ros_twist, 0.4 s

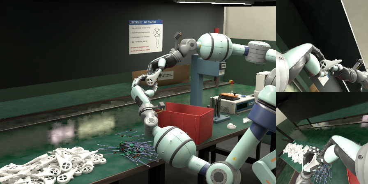R 603 262 275, -32 75 -58, 95 22 -24, 0, tips 15 40 124, 16 53 125, 7 45 63, -10 43 56. L 597 283 265, 32 -87 38, -75 -48 -46, 33, tips 14 -19 124, 24 -67 126, 6 -67 125, -10 -43 56. Camera -509 1371 539, 72 -67 -20, -68 -73 0

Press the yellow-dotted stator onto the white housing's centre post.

right_twist: {linear: {x: 0.000, y: 0.003, z: -0.003}, angular: {x: 0.00, y: 0.00, z: 0.00}}
right_gripper: {position: 0.000}
right_thumb: {thumb_x: -0.003, thumb_y: -0.023, thumb_z: 0.008}
right_index: {index_x: -0.003, index_y: 0.021, index_z: 0.008}
right_middle: {middle_x: -0.002, middle_y: 0.000, middle_z: 0.000}
right_ring: {ring_x: 0.000, ring_y: 0.000, ring_z: 0.000}
left_twist: {linear: {x: 0.000, y: 0.000, z: 0.000}, angular: {x: 0.00, y: 0.00, z: 0.00}}
left_gripper: {position: 0.018}
left_thumb: {thumb_x: 0.002, thumb_y: 0.016, thumb_z: 0.007}
left_index: {index_x: 0.000, index_y: -0.008, index_z: 0.003}
left_middle: {middle_x: 0.001, middle_y: -0.009, middle_z: 0.006}
left_ring: {ring_x: 0.000, ring_y: 0.000, ring_z: 0.000}
